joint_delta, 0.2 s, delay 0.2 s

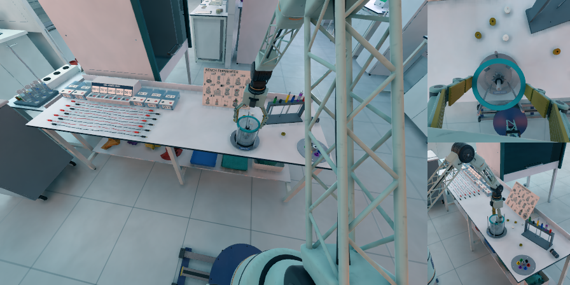R joints -10 47 101 0 32 20, 811 132 169, 0 0 -100, -18 -98 0, 148. Torso joints 242. Base. Camera 55 223 866, 62 11 -78, 18 -98 0

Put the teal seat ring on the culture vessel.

R500501501500498500514 B500500500
